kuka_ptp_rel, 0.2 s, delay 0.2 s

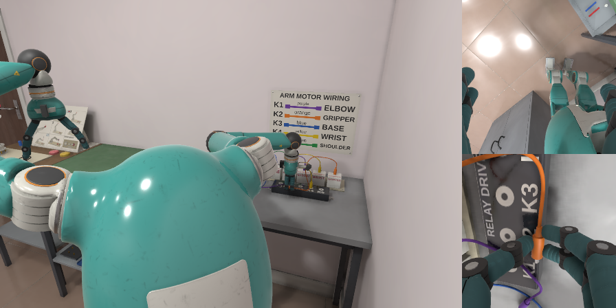R joints 94 18 113 106 -67 -82 113, 349 -592 868, 17 -15 -97, -75 62 -23, 6, tips 0 -13 145, 12 10 146, -12 10 146. L joints 115 82 -61 112 -58 109 -27, 365 245 1179, 0 0 -100, 0 -100 0, 126, tips 0 75 145, 12 -74 147, -12 -74 147. Torso joints 461. Base. Camera -541 104 1453, 85 -39 -36, -42 -91 -1

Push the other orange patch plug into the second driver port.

R: PTP_REL {A1 0.18, A2 0.05, A3 -0.17, A4 0.18, A5 -0.17, A6 -0.17, A7 -0.10}
R: GRIP(0.0)
R: SET_thumb({thumb_x 0.0, thumb_y 1.0, thumb_z 0.0})
R: SET_index({index_x 0.0, index_y -0.7, index_z -0.6})
R: SET_middle({middle_x 0.0, middle_y -1.3, middle_z -0.3})
L: PTP_REL {A1 0.05, A2 0.02, A3 0.02, A4 0.01, A5 0.03, A6 0.03, A7 0.02}
